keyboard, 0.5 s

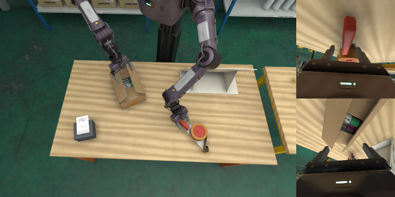R -148 918 570, 28 93 -24, 64 1 77, 110. L 231 1110 311, 44 79 -43, 70 0 72, 70. Base. Camera 1153, -1 91 41, 100 1 0

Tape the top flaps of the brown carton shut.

L> d10 f19 s10 x40
